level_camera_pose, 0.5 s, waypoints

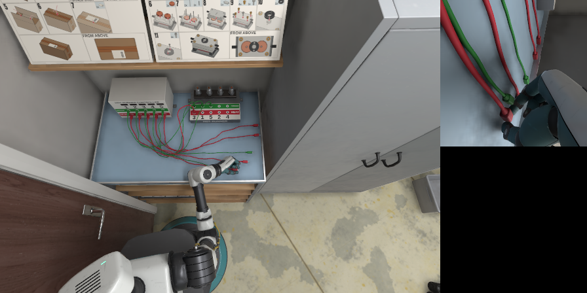R 68 1182 309, 71 67 -22, 30 0 95, 3, tips 15 34 123, 16 60 124, 6 43 73, -10 40 64, -21 40 58. Base. Camera 2094, -1 94 34, 100 1 0
R517796327571567478530500595003t500500500i500500500m500500500r500500500l500500500 B500500500

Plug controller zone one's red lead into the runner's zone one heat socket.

R515796328571567478530500595006t500498501i499502501m500500496r500501498l500500497
